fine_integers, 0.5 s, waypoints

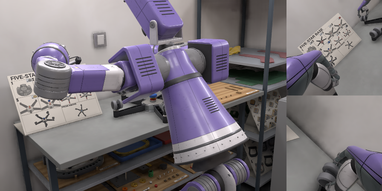R 728 -192 89, 1 1 -100, 98 21 1, 43, tips 16 17 124, 24 76 126, 7 76 125, -10 41 58. L 380 338 222, 0 0 -100, -97 24 0, 0, tips 14 -41 123, 22 -50 125, 4 -50 125, -13 -51 122. Base. Camera -798 804 582, 76 -58 -29, -61 -79 -4
72773,-19248,8885,19681,24484,129,4348,1579,1740,12450,2361,7588,12552,677,7589,12532,-998,4095,5770,37972,33771,22233,-19383,24716,28,0,1397,-4117,12318,2170,-5020,12541,417,-4968,12502,-1299,-5107,12168,0,0,0

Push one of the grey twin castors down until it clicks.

72670,-18750,8687,19399,24692,115,2897,1925,5821,11034,2156,5308,11960,590,5428,11828,-1000,4279,5589,38001,33795,22219,-19385,24719,27,0,1489,-4355,12254,2130,-4760,12470,428,-4856,12443,-1300,-5102,12170,-8,1,3
